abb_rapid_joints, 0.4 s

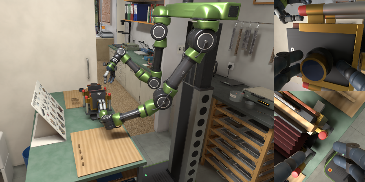R joints 33 -5 137 46 -99 125, 433 -330 1111, 26 0 -97, -74 -64 -20, 42, tips 0 -30 145, 12 29 146, -12 29 147. L joints -21 21 47 79 -61 -110, 530 -183 1003, -1 -94 35, 9 -35 -93, 51, tips 0 35 146, 12 -33 146, -12 -33 147. Torso joints 747. Base. Camera 780 1023 1605, -37 -85 -38, -92 38 4
T_ROB_R: MoveAbsJ [32.5,-4.8,137.1,45.8,-98.9,125.5], vmax, fine, tool0;
T_ROB_R: g_MoveTo 41.8;
T_ROB_R: Set_thumb [0.0,-29.9,145.1];
T_ROB_R: Set_index [11.5,28.9,146.4];
T_ROB_R: Set_middle [-11.5,29.1,146.6];
T_ROB_L: MoveAbsJ [-20.9,21.3,47.1,78.9,-61.4,-109.9], vmax, fine, tool0;
T_ROB_L: g_MoveTo 50.6;
T_ROB_L: Set_thumb [0.0,34.6,145.7];
T_ROB_L: Set_index [11.5,-32.9,146.4];
T_ROB_L: Set_middle [-11.5,-33.1,146.7];
Set_torso [746.9];
Set_base [0.0,0.0,0.0];

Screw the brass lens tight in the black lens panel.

T_ROB_R: g_MoveTo 41.5;
T_ROB_R: Set_thumb [0.0,-29.3,145.1];
T_ROB_R: Set_index [11.5,28.4,146.4];
T_ROB_R: Set_middle [-11.5,29.4,146.7];
T_ROB_L: MoveAbsJ [-21.2,18.9,51.7,80.7,-81.3,-54.4], vmax, fine, tool0;
T_ROB_L: g_MoveTo 50.7;
T_ROB_L: Set_thumb [0.0,34.6,145.9];
T_ROB_L: Set_index [11.5,-32.6,146.5];
T_ROB_L: Set_middle [-11.5,-33.8,147.0];
Set_base [0.0,0.1,0.0];
